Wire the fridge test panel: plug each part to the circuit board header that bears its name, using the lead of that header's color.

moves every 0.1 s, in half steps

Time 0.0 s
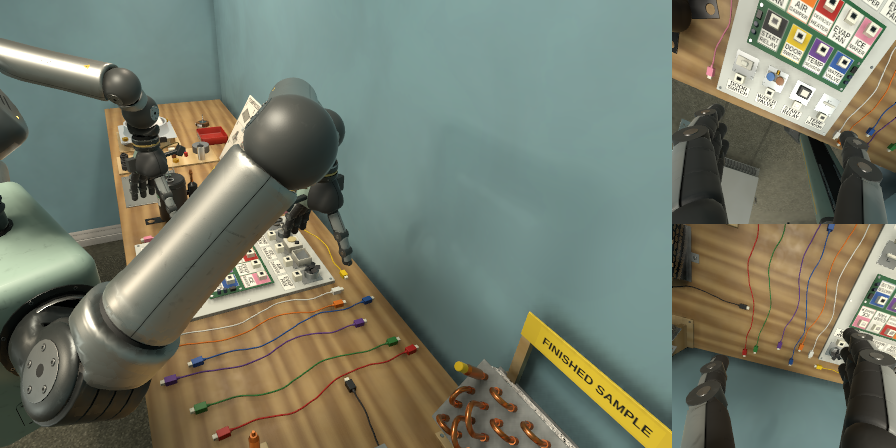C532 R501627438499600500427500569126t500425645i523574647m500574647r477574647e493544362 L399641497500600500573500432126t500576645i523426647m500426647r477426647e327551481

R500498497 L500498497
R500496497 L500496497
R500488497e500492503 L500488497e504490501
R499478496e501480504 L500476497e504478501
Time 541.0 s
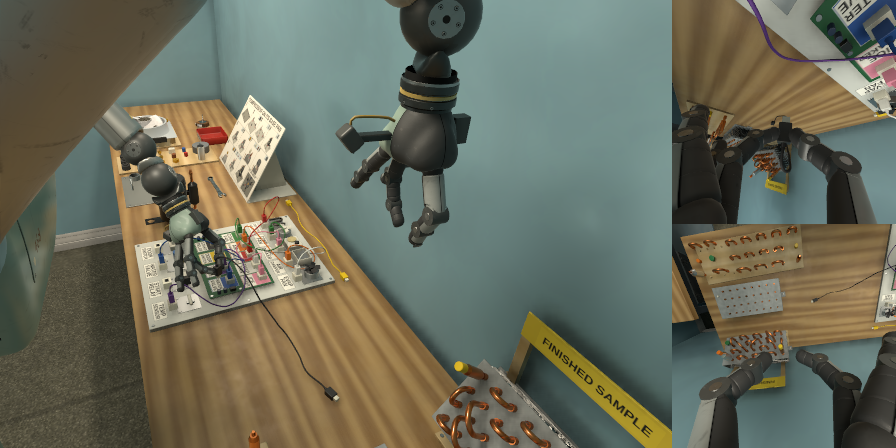C532 R528570367499600500463500593026t500477645i523603629m500521647r477603629e490488301 L437662461555577468548502588008t500514643i523413641m500489645r477424646e351545492

L418506532500446497500t500470483i500507504m500544467
L418510532500446497500t500475487i500507504m500538475r500502501e480476489
L418512532501444499500t500478490i500503502m500534479
L418514532501444499500t500480491i500501500m500531482r500499500
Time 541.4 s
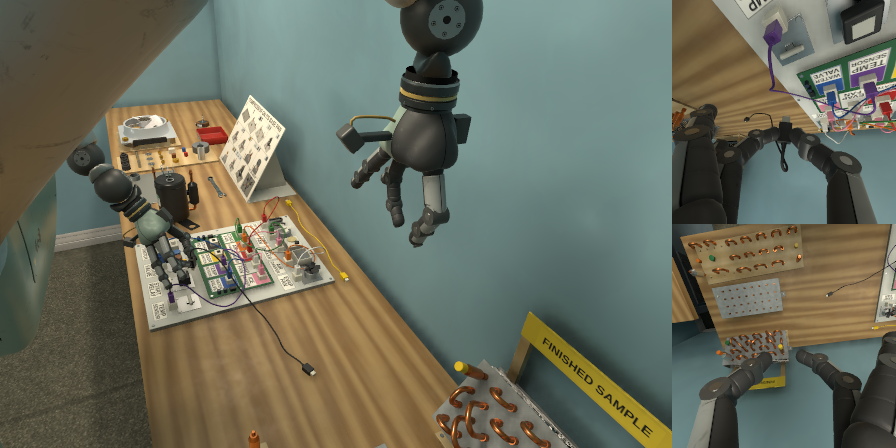C532 R528570367499600500463500593026t500477645i523603629m500521647r477603629e490488301 L422664468563577490514502599009t500515644i523419644m500488646r477425646e347539489

L418520532501446499500t500475487i500499499m500537476
L421526532500444500500t500471484i500498499m500541470r500498499
L425534531500448500500t500467480i500501500m500546464r500498499
L435542526503462500500t500463476i500501500m500549457
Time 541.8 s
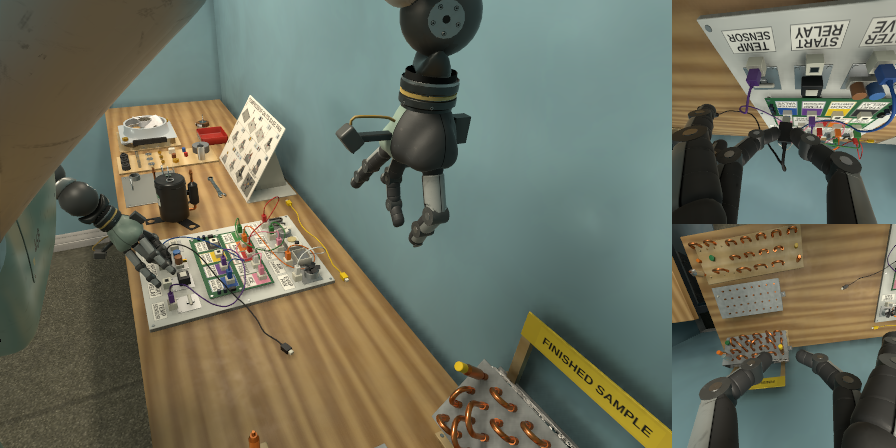C532 R528570367499600500463500593026t500477645i523603629m500521647r477603629e490488301 L402670477561577518469502595008t500515644i523418644m500489645r477424646e348545490

L447546521503476500500t500460472i500501500m500552450
L466540512500488500500i500502501
L485530504t500465478i500505502m500548459r500503501
L494518500t500470483i500507503m500544467r500507503
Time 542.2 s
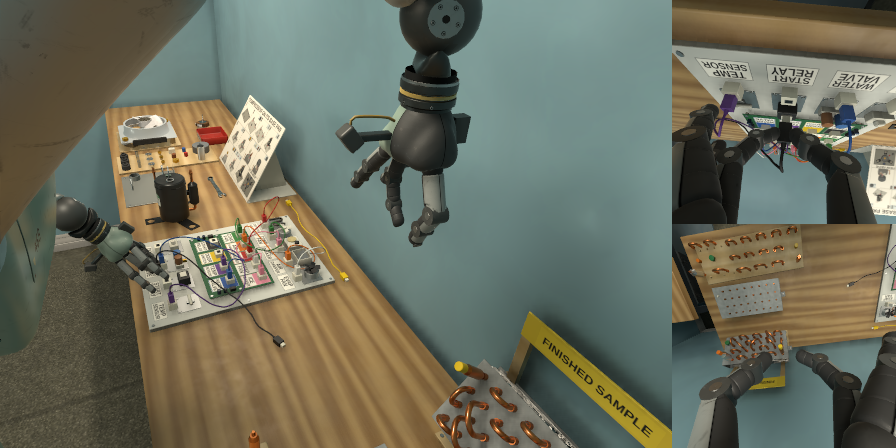C532 R528570367499600500463500593026t500477645i523603629m500521647r477603629e490488301 L394678481559576525459501591008t500515644i523422645m500489645r477423645e350555491

L497510497t500475487i500506503m500538475
Lt500480491i500504501m500531482r500503501
L499500499i500501500r500498499
Li500498499r500496498
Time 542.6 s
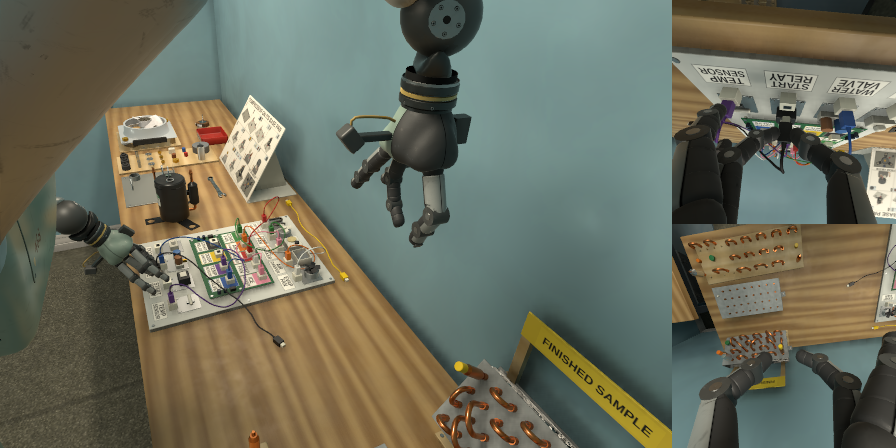C532 R528570367499600500463500593026t500477645i523603629m500521647r477603629e490488301 L394680481559577525459501591009t500515644i523428647m500488646r477428648e350557491

Li500496498r500495498
hold
hold
hold
hold
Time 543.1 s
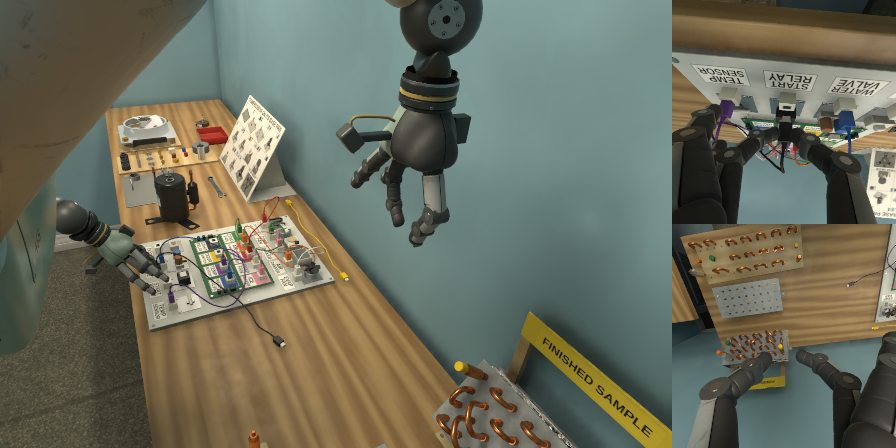C532 R528570367499600500463500593026t500477645i523603629m500521647r477603629e490488301 L394680481559577526459501591009t500516644i523424645m500489646r477424646e350557491

L500498494
hold
hold
Li500499500r500499499
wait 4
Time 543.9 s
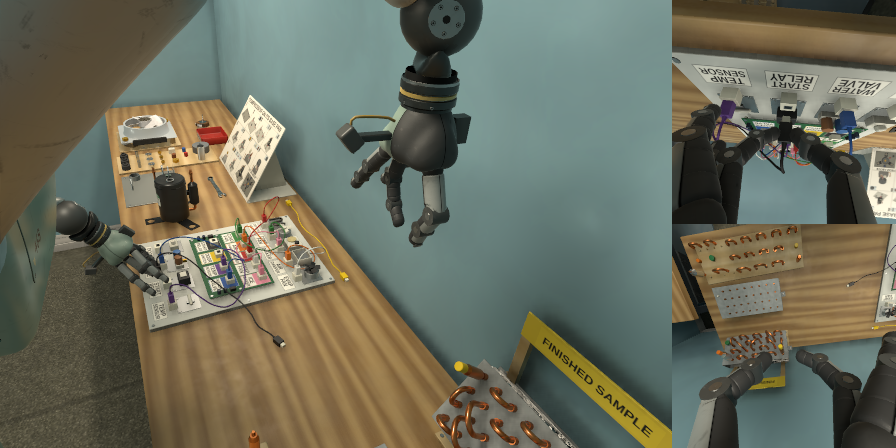C532 R528570367499600500463500593026t500477645i523603629m500521647r477603629e490488301 L394680481559577525459501591009t500516644i523423645m500489646r477423645e350557491

hold
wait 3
L499506499496500507500
L499514501490502513500
L506516506487502513500
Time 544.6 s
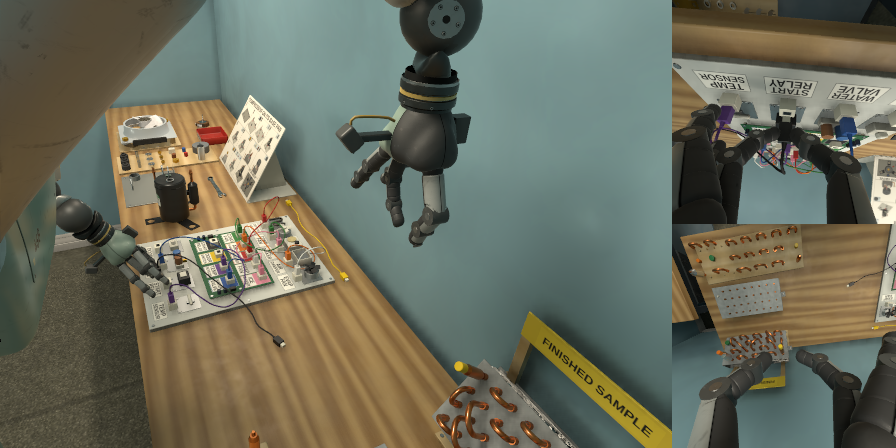C532 R528570367499600500463500593026t500477645i523603629m500521647r477603629e490488301 L394682481556580523459502591009t500516644i523423645m500489646r477423645e350554491

L513514507489502511500
L519508510494502509500t500477488m500534479
L519500510t500479490m500531482
L510498504
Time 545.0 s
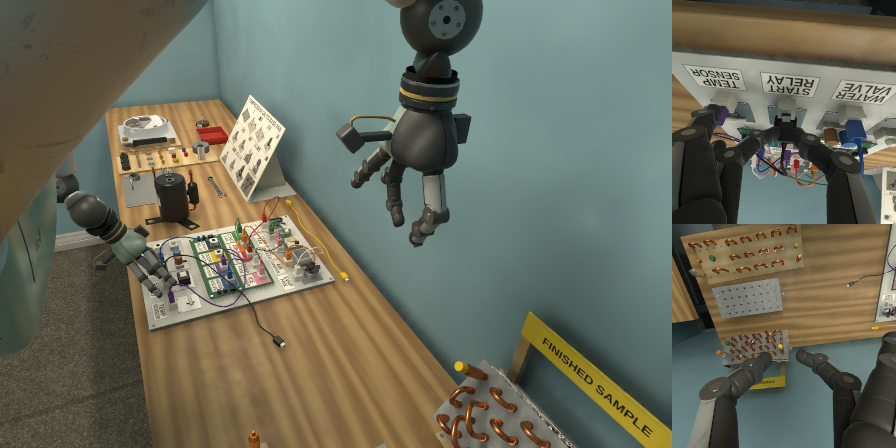C532 R528570367499600500463500593026t500477645i523603629m500521647r477603629e490488301 L397684483551584518460505592009t500516644i523423645m500489646r477423645e350552491

L504500499
L500504497
L499504499
L499506496
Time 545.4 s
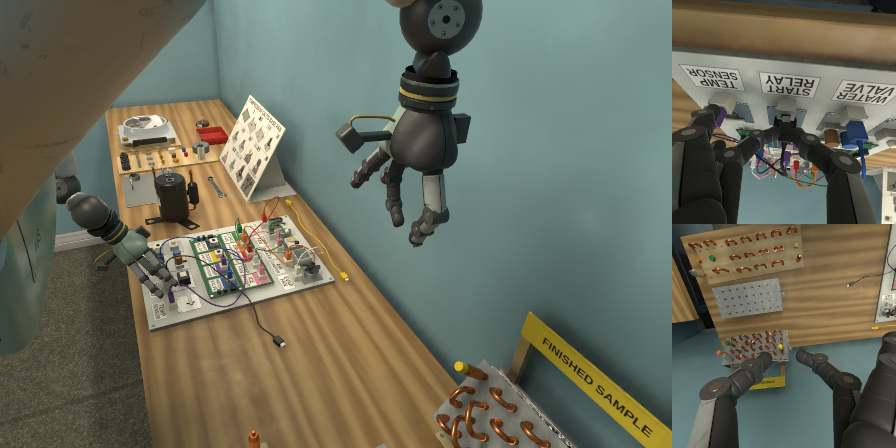C532 R528570367499600500463500593026t500477645i523603629m500521647r477603629e490488301 L398685484551584518460505592009t500516644i523423645m500489646r477423645e350552491

L499506496
L497508497500500497500
L496510499501500493500t500477488m500534479
L496512499503498489500t500473485m500539473
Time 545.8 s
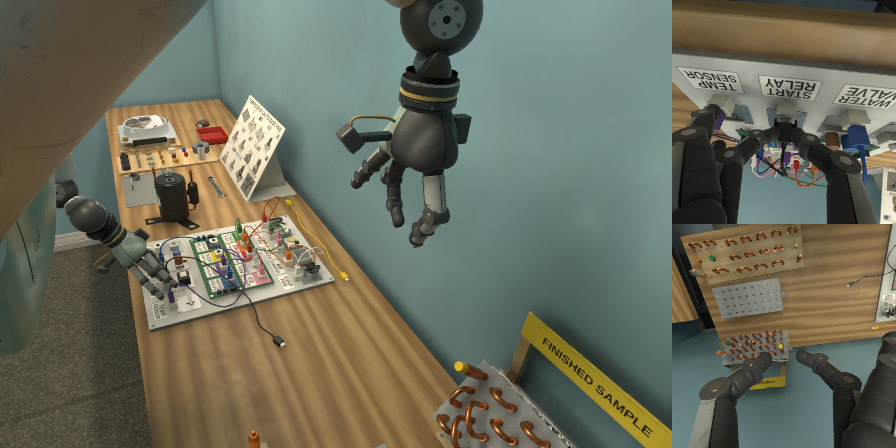C532 R528570366499600500463500593026t500477645i523603629m500521647r477603629e490488301 L398686484554582519460506592009t500515644i523423645m500488646r477423645e351555491

L494516497501498487500t500469482m500544467
L493518499500500489500t500466478m500548460
L496518499497500492500t500463475m500551453
L499520499t500460470m500554447
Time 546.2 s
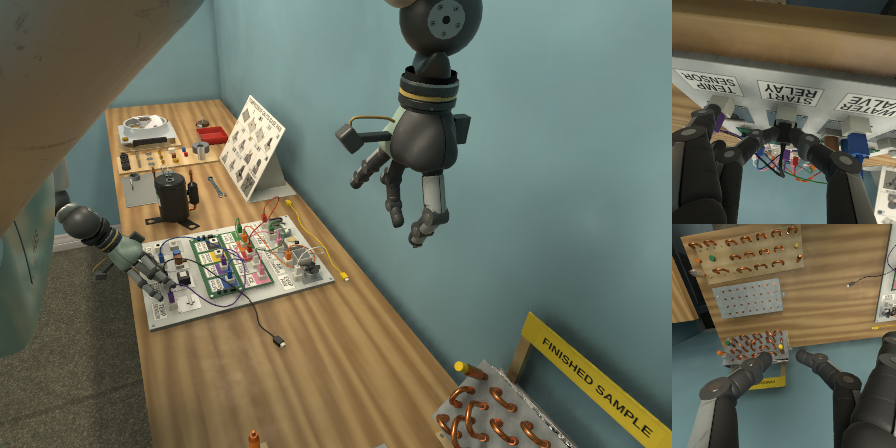C532 R528570366499600500463500593026t500477645i523603629m500521647r477603629e490488301 L397688483560578518460509591008t500514643i523423645m500488645r477423645e352560491

L500520500
Lt500461471m500554447
Lt500462473
hold
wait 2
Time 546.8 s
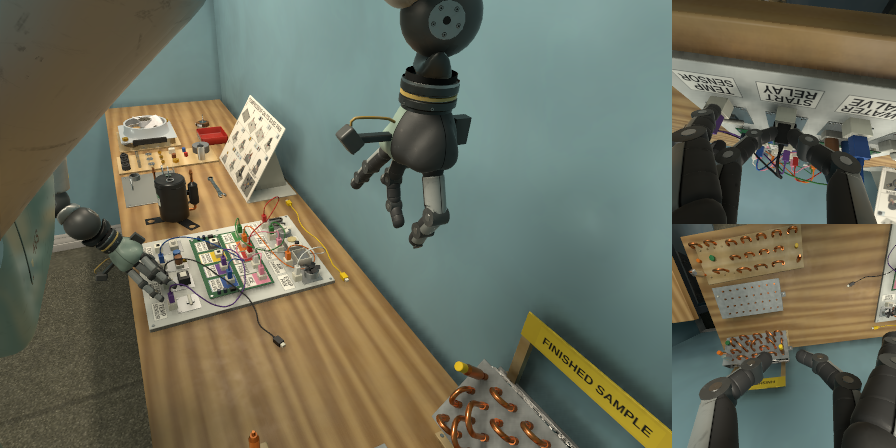C532 R528571366499600500463500593026t500477645i523603629m500521647r477603629e490488301 L397689484561577518460509591008t500512642i523423645m500487645r477423645e352561491

L497506497501500501500
L497498497
L497496497
L499496499501500501500
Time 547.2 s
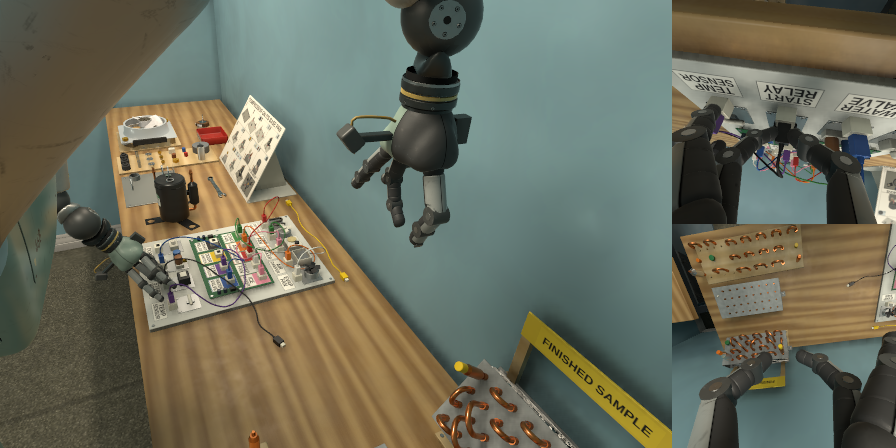C532 R528571367499600500463500593026t500477645i523603629m500521647r477603629e490488301 L397688484560578519460509591008t500512642i523423645m500487646r477423645e352561491

hold
hold
hold
hold
Lt500476486i500493496m500544467r500494497
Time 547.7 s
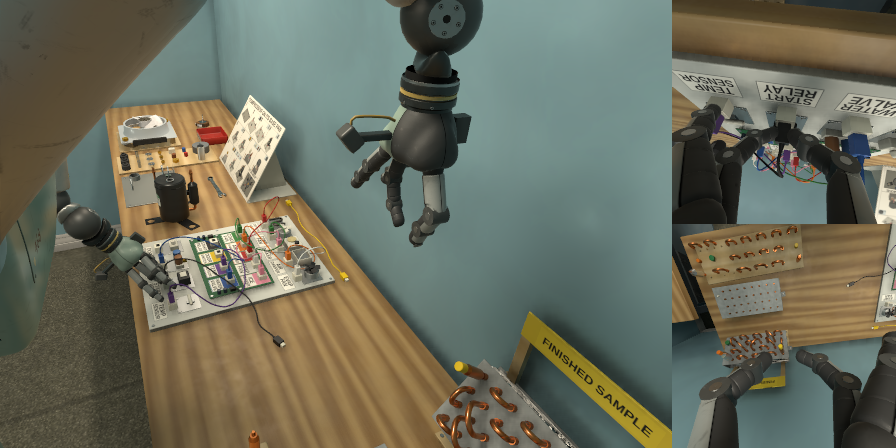C532 R528570367499600500463500593026t500477645i523603629m500521647r477603629e490488301 L397688483560578519460508591008t500513642i523423645m500487646r477423645e352561491

Lt500509499i500481489m500509494r500482490
Lt500525498i500476484m500488498r500478486
L497498500t500524497i500481486m500489497r500481488
Lt500518499m500487498r500486489
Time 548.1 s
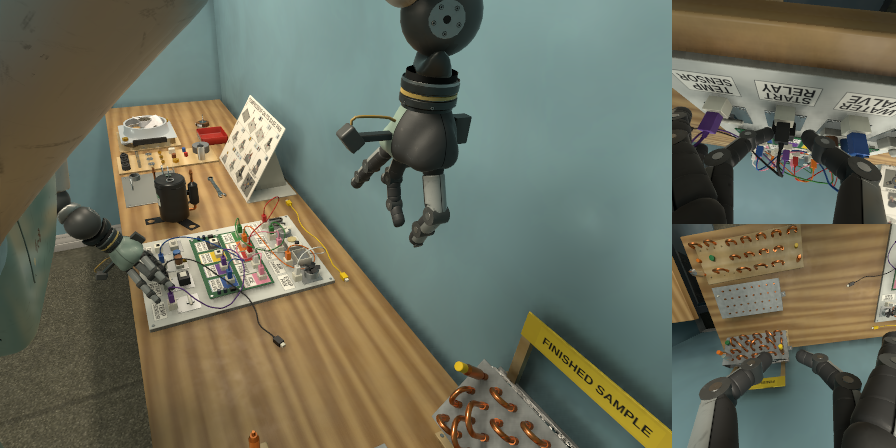C532 R528570367499600500463500593026t500477645i523603629m500521647r477603629e490488301 L397688484560578519460508591035t500532641i523400630m500479643r477404635e352561491

Lt500500501m500490501r500490492
Lt500492503m500496503r500493494
Lt500491503m500501503
Lt500494503i500499500m500503502
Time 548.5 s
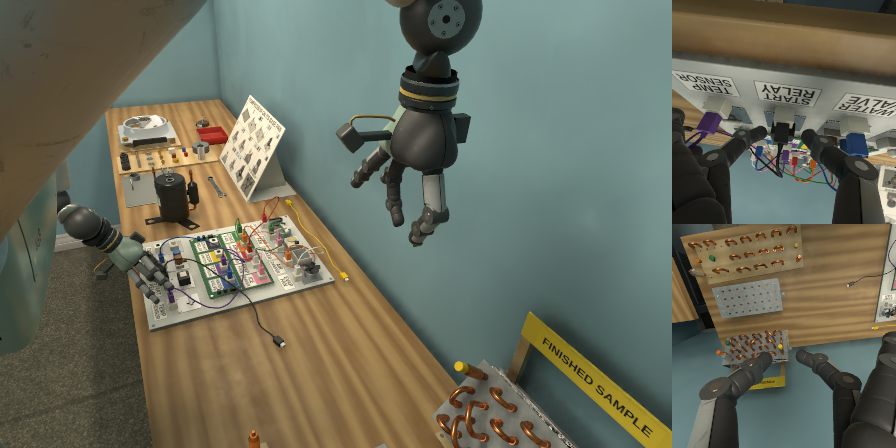C532 R528570367499600500463500593026t500477645i523603629m500521647r477603629e490488301 L397688484559578520460508591037t500528643i523397628m500473646r477402633e352561491

hold
hold
hold
L489474489i500502501m500501500r500496497
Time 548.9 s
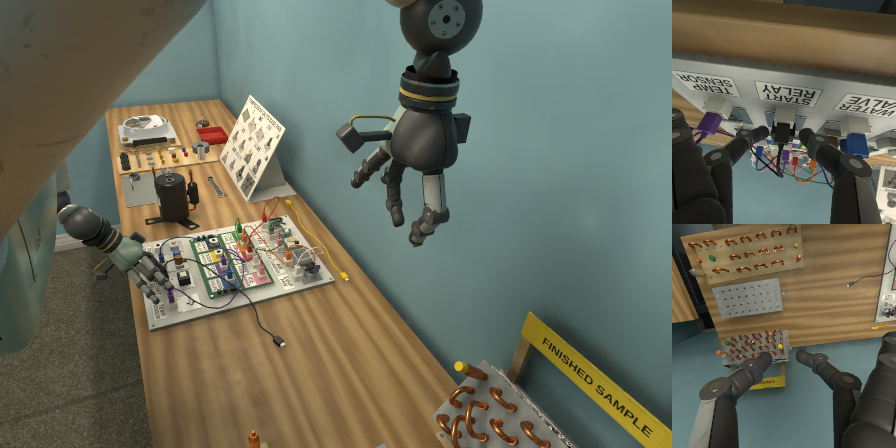C532 R528570367499600500463500593026t500477645i523603629m500521647r477603629e490488301 L397688484560578520460508591033t500526645i523396628m500475646r477402632e352561491

L480450483499500501500t500497499i500502502m500504499
L485434475494496509500t500491497i500504503m500514496r500501501
L501430467490492516500t500498500i500499500m500502500r500499499
L517444469483486526500t500502501m500497501
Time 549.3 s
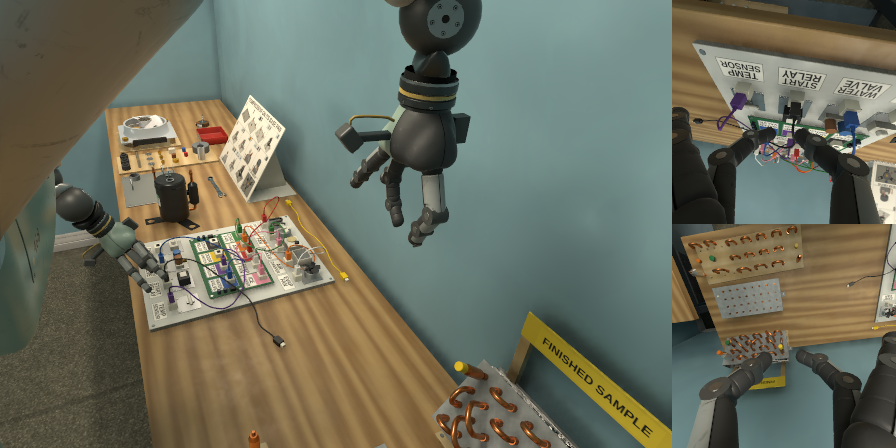C532 R528570367499600500463500593026t500477645i523603629m500521647r477603629e490488301 L395675478551584518455509589022t500522644i523399630m500482645r477399631e348546490

L525462474478484534500m500493502
L528472477476484536500
L527476481475484534500
L525480483475482534500
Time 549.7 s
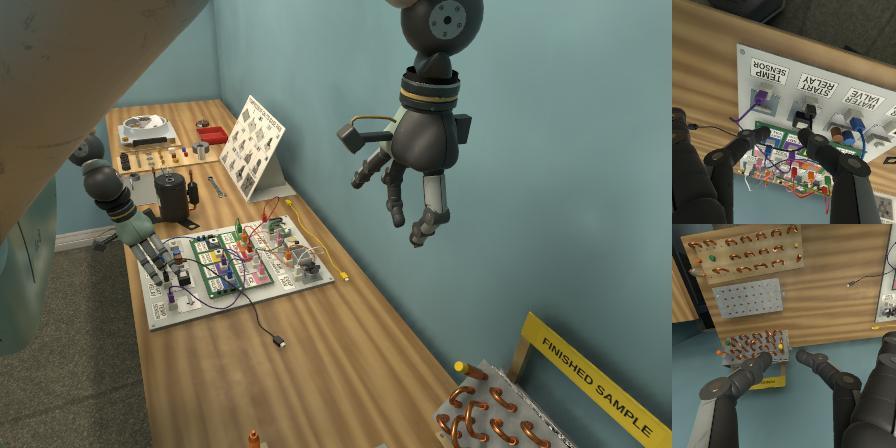C532 R528571367499600500463500593026t500477645i523603629m500521647r477603629e490488301 L401669474527596507441511580030t500525645i523397629m500477646r477398629e347534488

L527484484472480537500
L531486485469480537500
L538486487467478537500
L544488484464476537500
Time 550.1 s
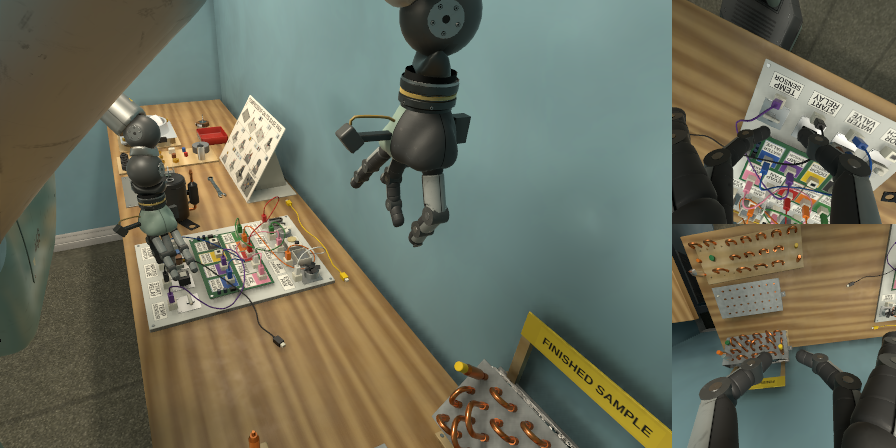C532 R528570367499600500463500593026t500477645i523603629m500521647r477603629e490488301 L408667470502599487427511568031t500525645i523397629m500477646r477398629e351543491

L548490482462474536500
L551492479459472533500
L552494478457470530500
L553496477457470528500
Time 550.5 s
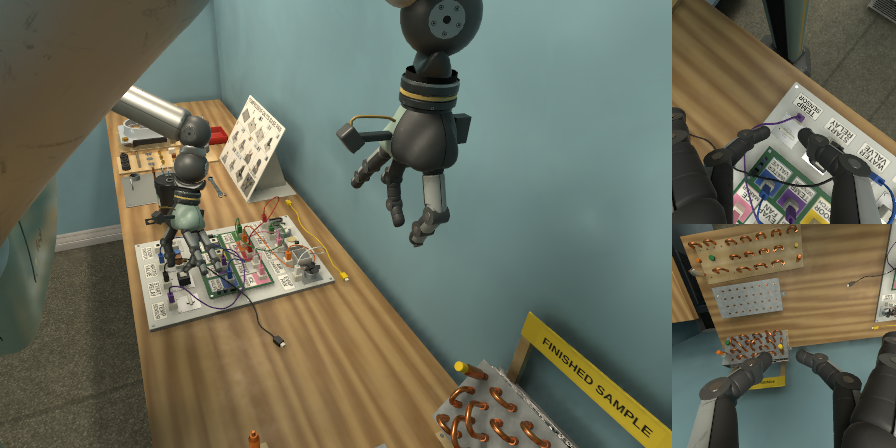C532 R528570367499600500463500593026t500477645i523603629m500521647r477603629e489488301 L417665466487591460414510550031t500525645i523397629m500477646r477398629e363562495

L556498474457468525500e576568502
L560500472458466520500e578548500
L569502472462464513500e568530499
L576506468466458509500e552524498
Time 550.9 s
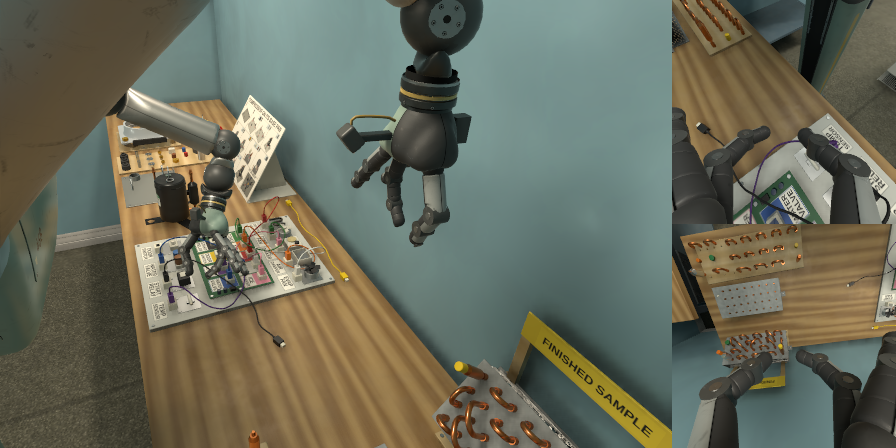C532 R528570367499600500463500593026t500477645i523603629m500521647r477603629e489488301 L433665459491569428402507519031t500525645i523397629m500477646r477398629e378573495

L583510463479452505500
L588514458493446502500
L593520456500442500500
L594524458501442499500
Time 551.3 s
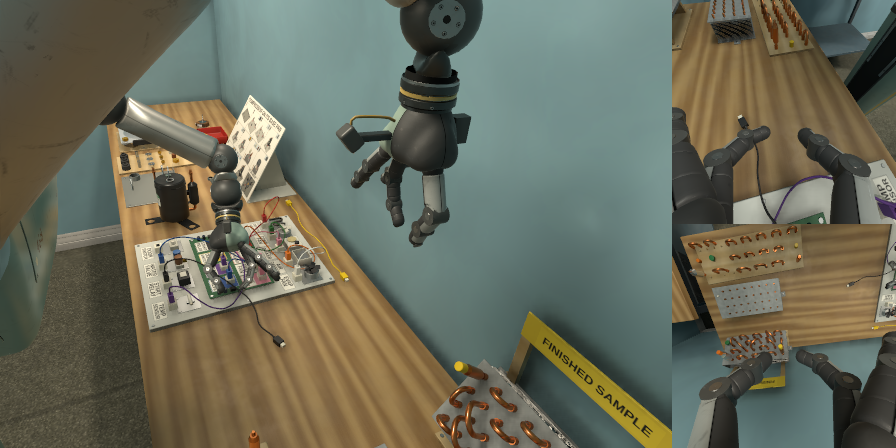C532 R528570367499600500463500593026t500477645i523603629m500521647r477603629e489488301 L454670451519565426402506479031t500525645i523397629m500477646r477398629e378577494

L593528459500442497500
L589536463500442497500
L575542469501448499500
L558546475501456499500
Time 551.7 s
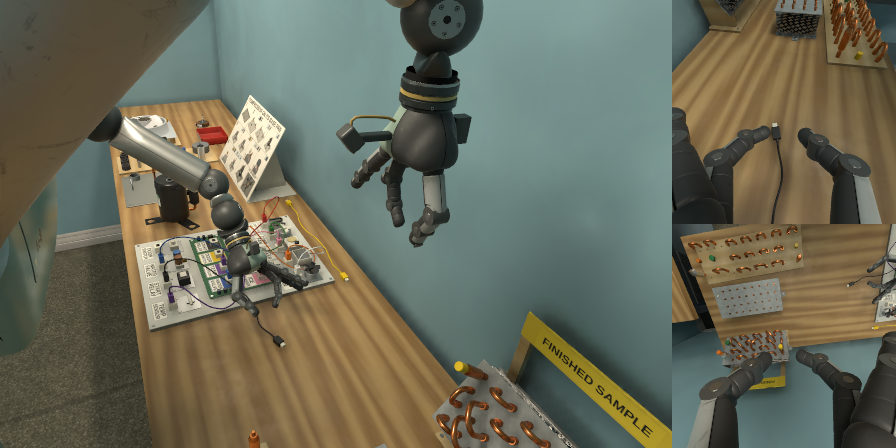C532 R528570367499600500463500593026t500477645i523603629m500521647r477603629e489488301 L470677444543564437415506447031t500525645i523397629m500477646r477398629e376586490

L538538484501470499500
L517530491501486499500
L504520496501494499500
L500512497
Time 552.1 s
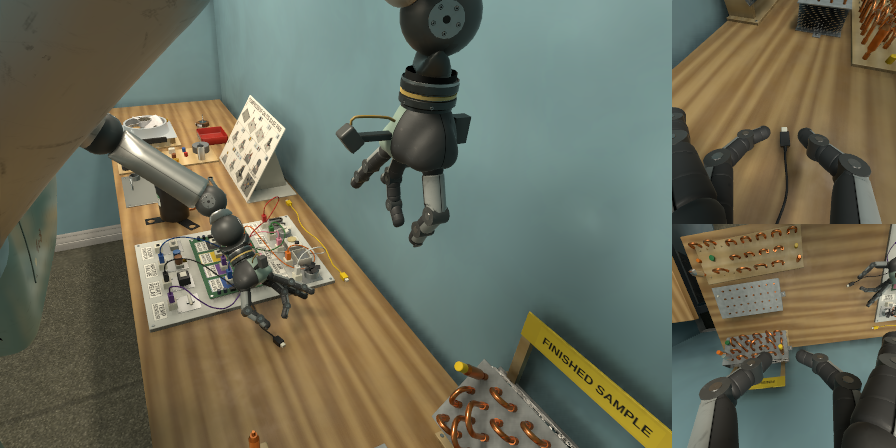C532 R528570367499600500463500593026t500477645i523603629m500521647r477603629e489488301 L476684443552564443423506436031t500525645i523397629m500477646r477398629e376592487

L500506497
hold
L500500497
hold
hold
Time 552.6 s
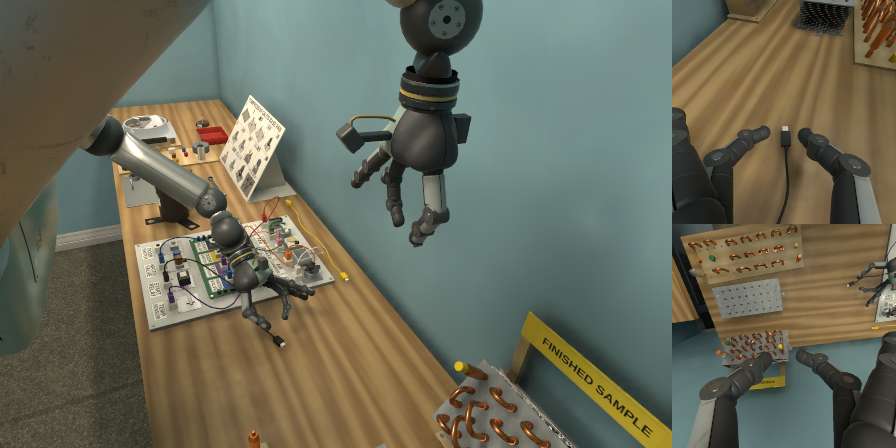C532 R528570367499600500463500593026t500477645i523603629m500521647r477603629e489488301 L476685443552564444423506436031t500525645i523397629m500477646r477398629e377593487

L499512496500492500500
L499526496500484500500
L498536493500482500500
L499536496501484499500
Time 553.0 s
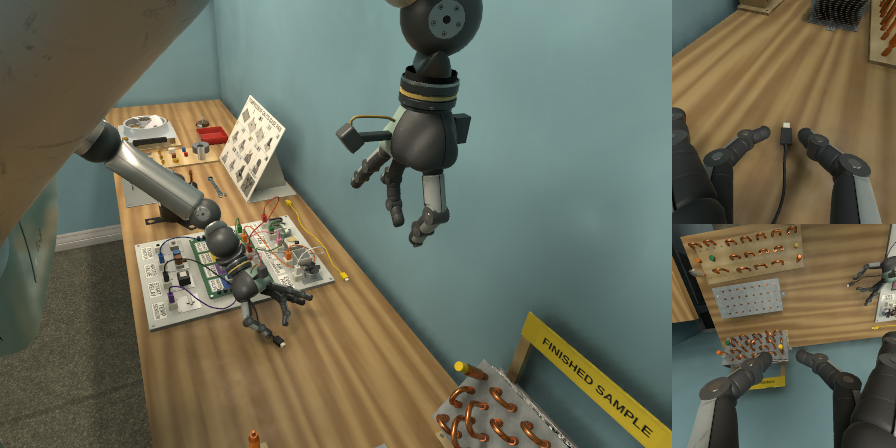C532 R528570367499600500463500593026t500477645i523603629m500521647r477603629e489488301 L476692442558564449430506428031t500525645i523397629m500477646r477398629e375596485

L499532496501490499500
L500524497
L500518497500498500500
L500514497
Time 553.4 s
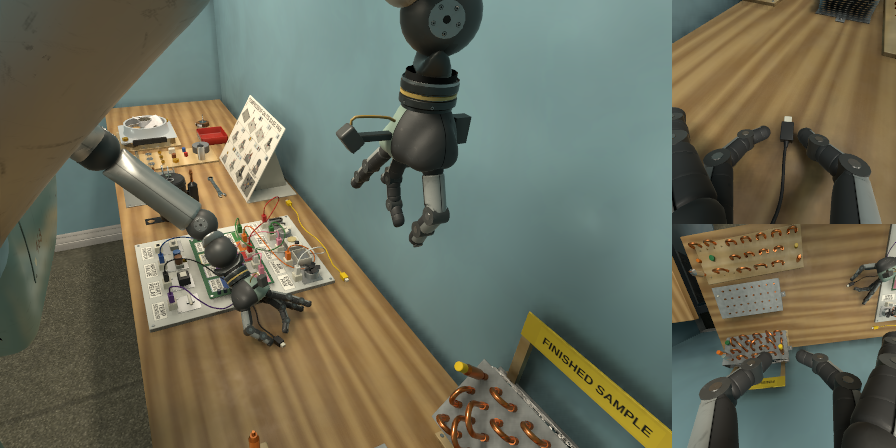C532 R528570367499600500463500593026t500477645i523603629m500521647r477603629e489488301 L476697442560564451433506426031t500525645i523397629m500477646r477398629e375600482

L499508499
hold
hold
hold
L499502499
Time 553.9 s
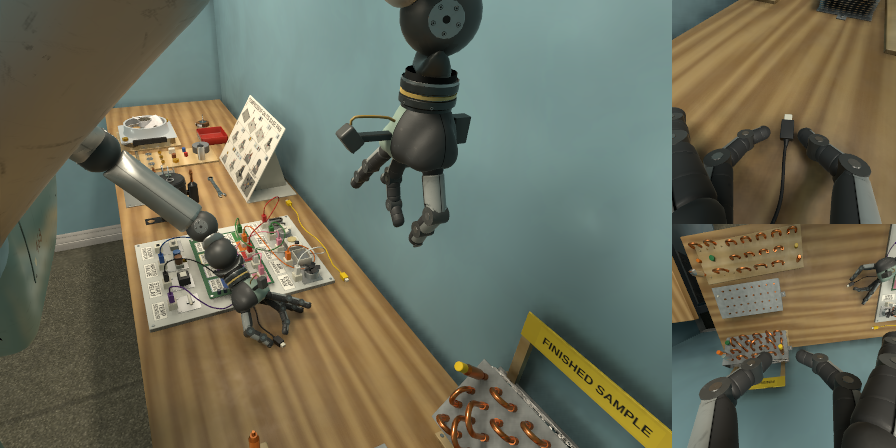C532 R528570367499600500463500593026t500477645i523603629m500521647r477603629e489488301 L476698442560564451433507426031t500525645i523397629m500477646r477398629e375600482

L500504497
hold
hold
hold
Lt500497500m500503500
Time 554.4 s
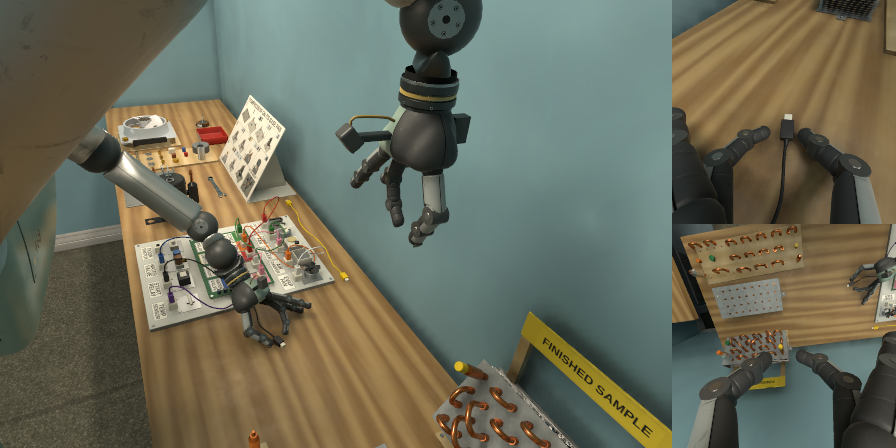C532 R528570367499600500463500593026t500477645i523603629m500521647r477603629e489488301 L476698442560564451433506426031t500525645i523397629m500477646r477398629e376601482

Lt500494500m500506500
L499502499t500490500m500509500
Lt500496500m500502500
Lt500488496i500503502m500517493r500503502
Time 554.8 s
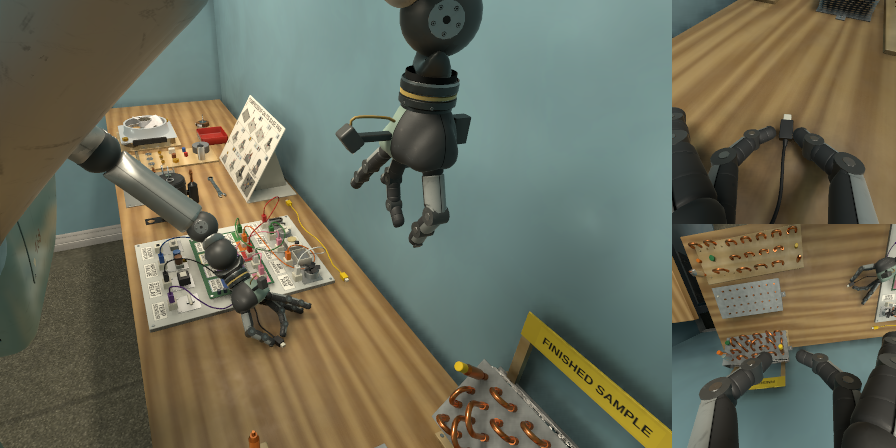C532 R528570367499600500463500593026t500477645i523603629m500521647r477603629e489488301 L476698442560564451433506426019t500520645i523397629m500483646r477398629e376601482

Lt500473486i500506505m500539477r500505505
Lt500461474i500506505m500551457r500506505
Lt500459471i500506505m500550454r500506505
Li500506505r500506505
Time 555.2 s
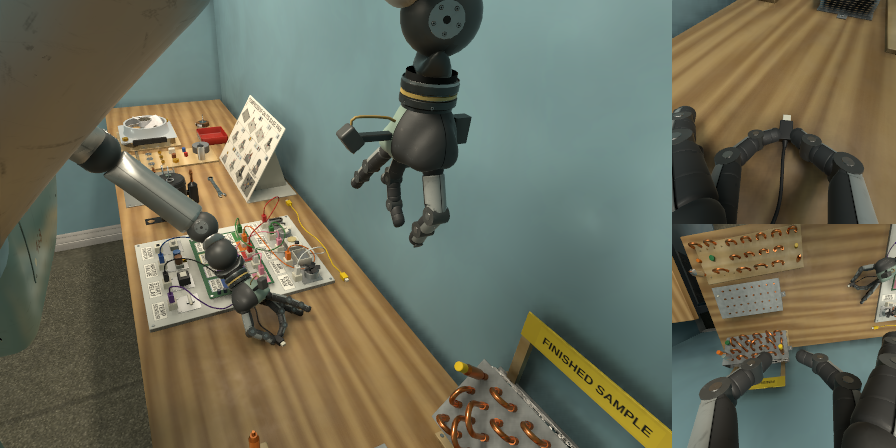C532 R528570367499600500463500593026t500477645i523603629m500521647r477603629e489488301 L476698442560564451433506426008t500516643i523404634m500490643r477403633e376601481

Li500507505r500506505
Lt500461472i500507504r500506505
Li500507504r500507505
Li500507504
Li500507504r500506504
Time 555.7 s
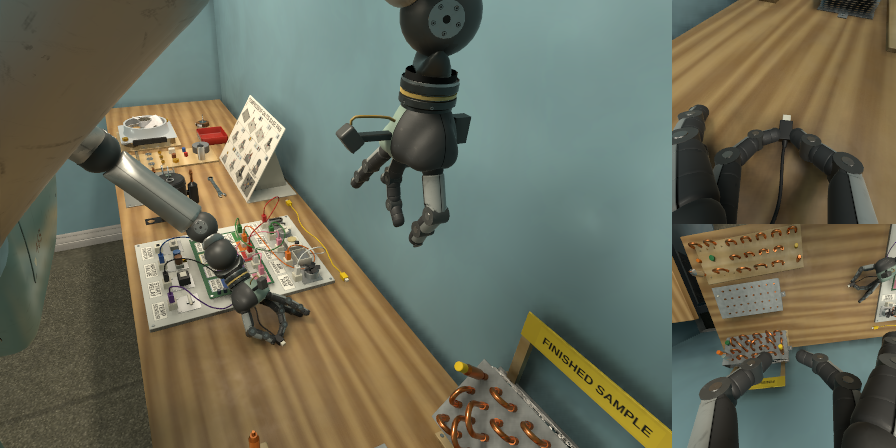C532 R528570367499600500463500593026t500477645i523603629m500521647r477603629e489488301 L476698442560564452433507426008t500515643i523413640m500489643r477405636e375601482

Li500507504r500506504
Li500507503r500506504
hold
Lr500507504
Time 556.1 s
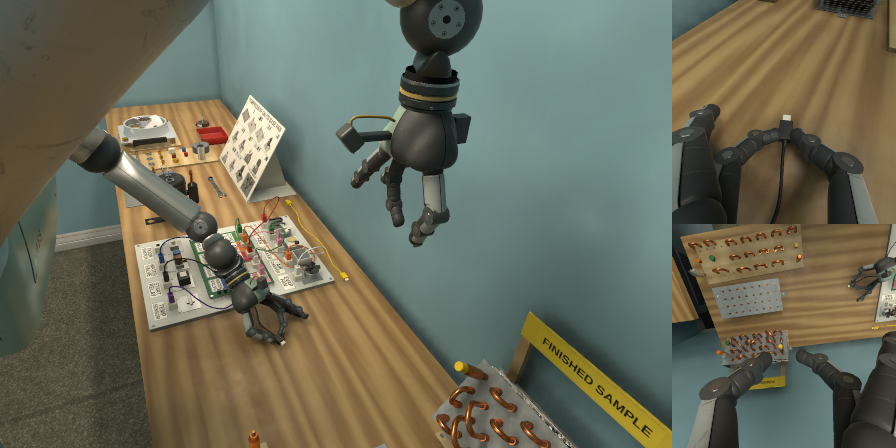C532 R528570367499600500463500593026t500477645i523603629m500521647r477603629e489488301 L476698442560564452433508426008t500515643i523423645m500489643r477408637e375601482

hold
hold
L493478496r500507504
L487452499
L483428503499502501500t500463475m500548458r500507504
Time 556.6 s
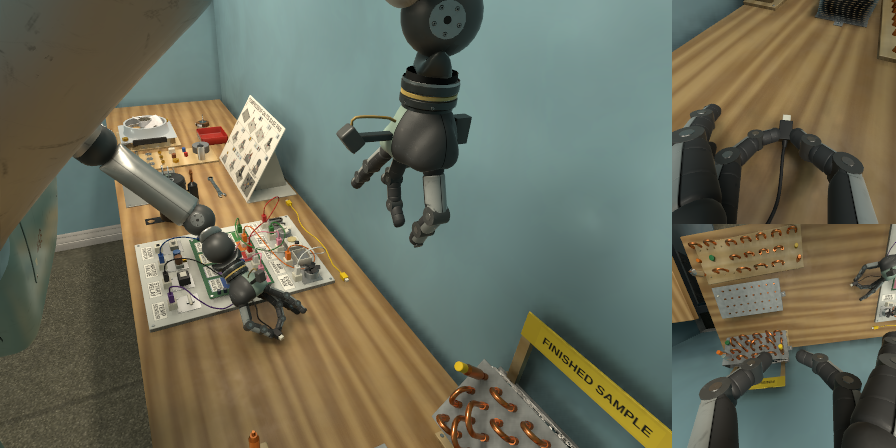C532 R528570367499600500463500593026t500477645i523603629m500521647r477603629e489488301 L475692443560564452433507426008t500515643i523423645m500489643r477414641e373597483

L472418506499506501500t500467479i500503502m500544466r500507504
L455416515500516500500t500471484i500506503m500539474r500507504
L435424521500524500500t500476488i500507503m500533481r500507503
L421446529500530500500t500475488i500502501m500534479r500506502
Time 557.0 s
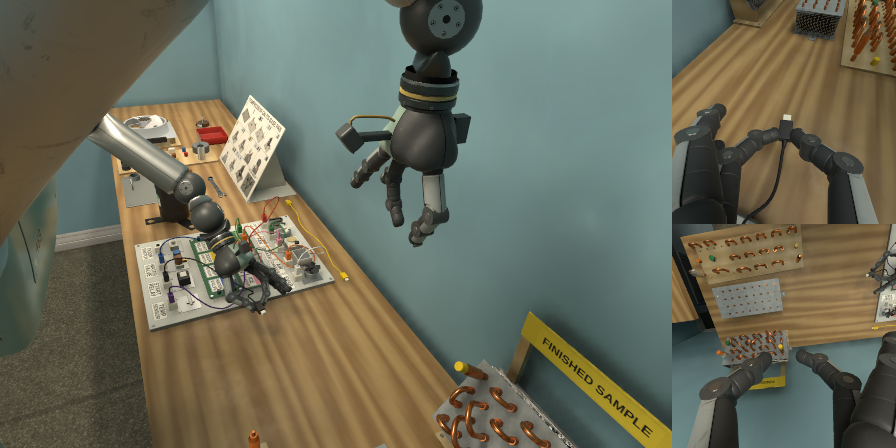C532 R528570367499600500463500593026t500477645i523603629m500521647r477603629e489488301 L464675447553565445424507435009t500515643i523428648m500489644r477422645e366582490

L409468534499536501500t500471484i500498499m500540472r500503501
L403480537499540501500t500467480i500496498m500544465
L404486538499542501500t500464476i500496498m500548458r500499500
L406488537500544500500t500461472m500551452
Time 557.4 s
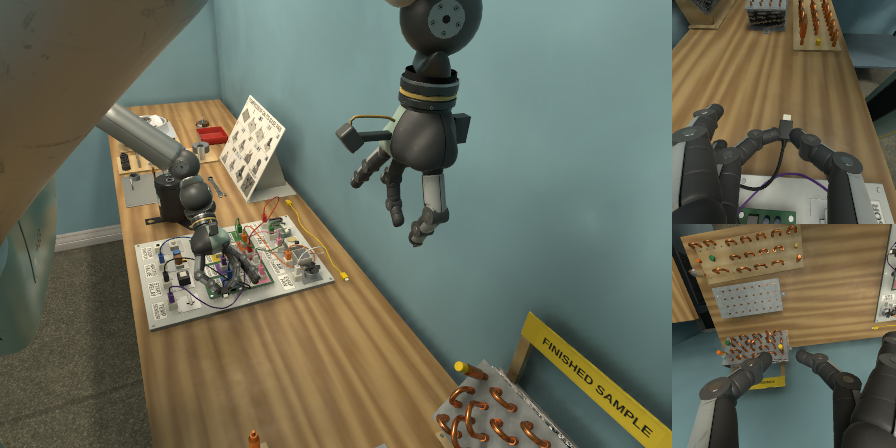C532 R528570367499600500463500593026t500477645i523603629m500521647r477603629e489488301 L443671455534565432409506460008t500515643i523425646m500489644r477424646e363571493

L403490537500546500500i500498499r500499499
L403490537500548500500
L407488535501550501500t500462473
L411486531510550501500
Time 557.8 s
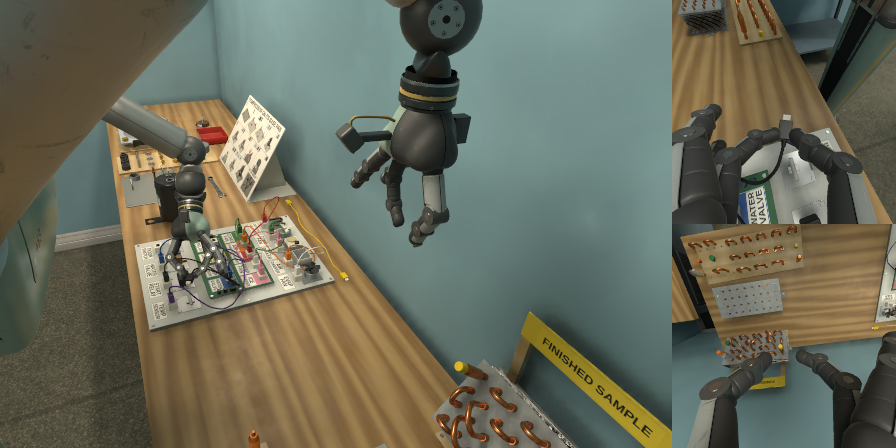C532 R528570367499600500463500593026t500477645i523603629m500521647r477603629e489488301 L422669463508566425400506494008t500515643i523423645m500489644r477423645e364568494

L414486528518548501500
L418488527530544498500
L427488524537540494500
L433488526539538491500t500464475m500550455
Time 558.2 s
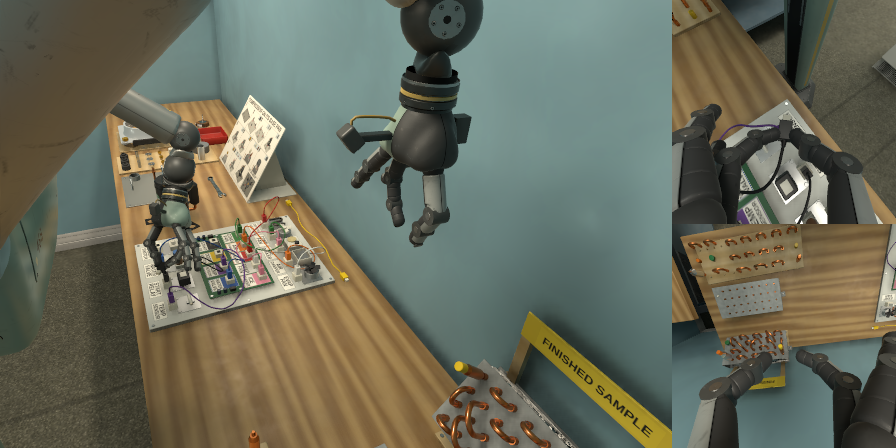C532 R528570367499600500463500593026t500477645i523603629m500521647r477603629e489488301 L405666470489581442404506526008t500515643i523423645m500489644r477423645e360560494

L440488533539536488500t500468480i500503501m500546463r500503502
L454488542539534482500t500472484i500507503m500540471r500505502
L465488547539532480500t500477489m500534479r500506503
L478488551538528478500t500483492i500503501m500527485r500503501
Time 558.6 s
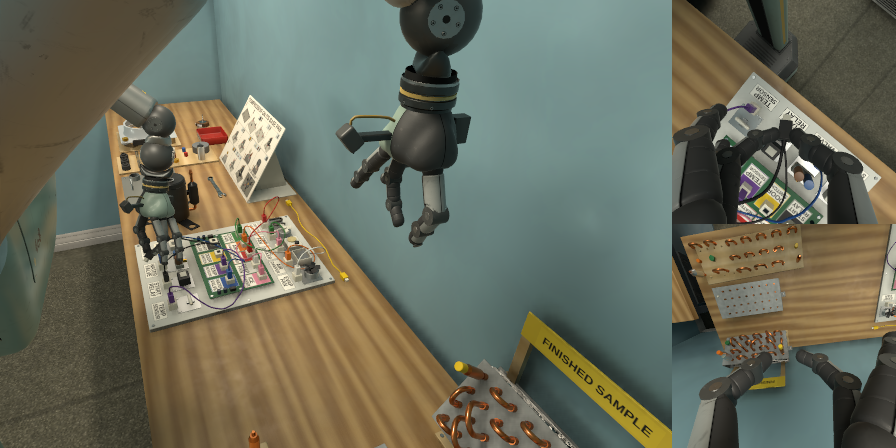C532 R528570367499600500463500593026t500477645i523603629m500521647r477603629e489488301 L396664481490595471414506551009t500515643i523429648m500488644r477428647e352544492

L489490554538528475500i500498499r500499500e467450479
L502492555538528473500t500482492i500495498r500497499e470454479
L512492556536528468500r500496498e476456479
L519492555533526468500t500479490i500496499m500530482r500496498e479462482
